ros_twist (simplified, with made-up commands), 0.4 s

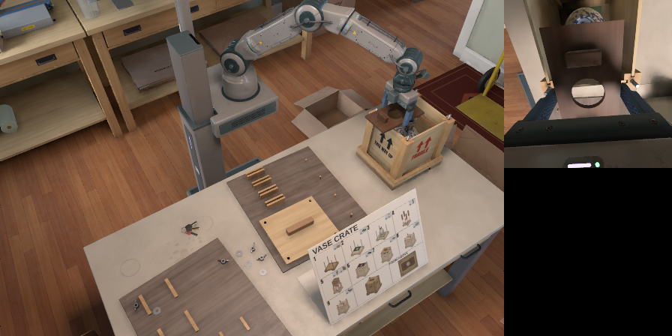R 414 -528 304, -1 -1 -100, -1 -100 1, 99. Base. Camera -544 -1259 1361, 29 57 -77, 86 -50 -5

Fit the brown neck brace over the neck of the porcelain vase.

twist: {linear: {x: 0.000, y: 0.000, z: 0.000}, angular: {x: 0.00, y: 0.00, z: 0.00}}
gripper: {position: 0.089}
cmd_vel: {linear: {x: 0.118, y: 0.000}, angular: {z: -0.007}}
